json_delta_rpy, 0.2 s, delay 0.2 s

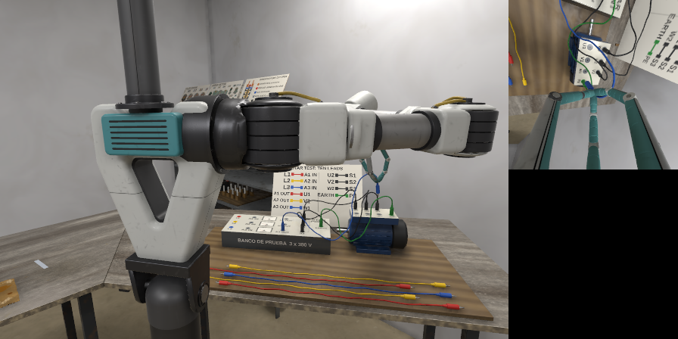R 650 -451 1190, 39 -25 -89, 87 -23 44, 0, tips 0 -2 199, 4 3 201, -5 3 201. Base. Camera -462 -307 1461, 94 26 -21, 26 -97 -3

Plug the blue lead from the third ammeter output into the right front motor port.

{"arm": {"position": {"x": 5.4, "y": -3.7, "z": -18.6}, "rotation": {"roll": 0.5, "pitch": -1.0, "yaw": -1.1}, "grip": 0.35}}
